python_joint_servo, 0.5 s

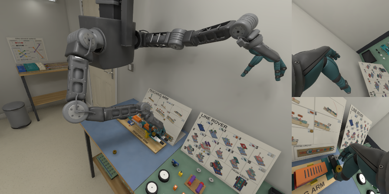R joints 19 33 -66 106 5 -56 48, 402 -39 968, -1 1 -100, 90 43 -1, 50, tips 15 14 124, 24 79 125, 6 80 126, -10 40 66. L joints 95 -7 -63 27 34 -73 27, 789 54 1452, 14 25 -96, -99 2 -14, 96, tips 15 12 123, 21 -106 124, 4 -106 125, -13 -107 122. Torso joints 624. Base. Camera 633 -673 1591, -41 78 -47, 85 51 10
right.servo_j([0.336, 0.576, -1.161, 1.846, 0.081, -0.976, 0.832])
right.gripper.move(0.050)
right.move_thumb(0.015, 0.014, 0.124)
right.move_index(0.024, 0.079, 0.125)
right.move_middle(0.006, 0.080, 0.126)
right.move_ring(-0.010, 0.040, 0.066)
left.servo_j([1.661, -0.124, -1.102, 0.477, 0.599, -1.282, 0.480])
left.gripper.move(0.096)
left.move_thumb(0.015, 0.012, 0.123)
left.move_index(0.021, -0.106, 0.124)
left.move_middle(0.004, -0.106, 0.125)
left.move_ring(-0.013, -0.107, 0.122)
torso.move(0.624)
base.move(0.000, 0.000, 0.000)

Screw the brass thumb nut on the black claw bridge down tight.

right.servo_j([0.357, 0.605, -1.178, 1.857, 0.132, -0.937, 0.773])
right.gripper.move(0.039)
right.move_thumb(0.015, 0.019, 0.124)
right.move_index(0.024, 0.074, 0.125)
right.move_middle(0.006, 0.074, 0.126)
right.move_ring(-0.010, 0.041, 0.065)
left.servo_j([1.661, -0.125, -1.102, 0.475, 0.598, -1.281, 0.480])
